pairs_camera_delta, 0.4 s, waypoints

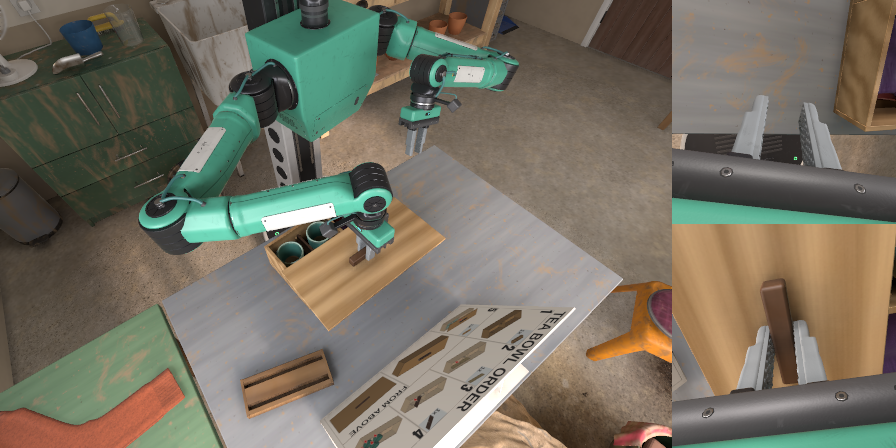R 69 61 784, 4 61 79, -62 -61 49, 18. L 223 -212 976, -5 83 55, -81 29 -51, 28. Base. Camera 800, -3 -60 -80

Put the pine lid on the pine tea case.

R: position x=-52 y=-45 z=+40 rotation rx=+0.1 ry=-1.1 rz=-1.2 grip=-18 | L: position x=+1 y=+0 z=+0 rotation rx=+0.1 ry=-0.1 rz=+0.0 | base forward=+0 left=+0 turn_left=+0.0
